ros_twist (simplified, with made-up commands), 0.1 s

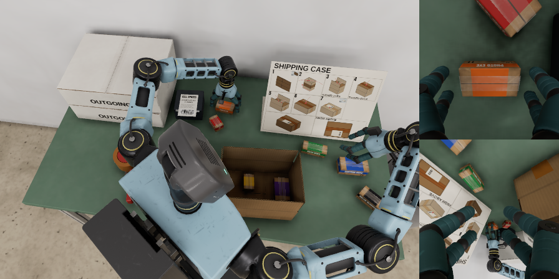R 565 -200 245, -1 53 -85, -100 -1 0, 35, tips 19 -26 131, 19 26 131, -19 25 131, -19 -25 131. L 535 310 40, 0 0 -100, -46 89 0, 101, tips 19 58 131, 19 -58 131, -19 -58 131, -19 58 131. Base. Camera -57 -200 1062, 35 37 -86, 70 -72 -2

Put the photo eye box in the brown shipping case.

right_twist: {linear: {x: 0.000, y: 0.000, z: 0.000}, angular: {x: 0.00, y: 0.00, z: 0.00}}
right_gripper: {position: 0.035}
right_thumb: {thumb_x: 0.000, thumb_y: 0.000, thumb_z: 0.000}
right_index: {index_x: 0.000, index_y: 0.000, index_z: 0.000}
right_middle: {middle_x: 0.000, middle_y: 0.000, middle_z: 0.000}
right_ring: {ring_x: 0.000, ring_y: 0.000, ring_z: 0.000}
left_twist: {linear: {x: -0.001, y: 0.001, z: -0.018}, angular: {x: 0.00, y: 0.00, z: 0.00}}
left_gripper: {position: 0.101}
left_thumb: {thumb_x: 0.000, thumb_y: 0.000, thumb_z: 0.000}
left_index: {index_x: 0.000, index_y: 0.000, index_z: 0.000}
left_middle: {middle_x: 0.000, middle_y: 0.000, middle_z: 0.000}
left_ring: {ring_x: 0.000, ring_y: 0.000, ring_z: 0.000}
cmd_vel: {linear: {x: 0.000, y: 0.000}, angular: {z: 0.00}}
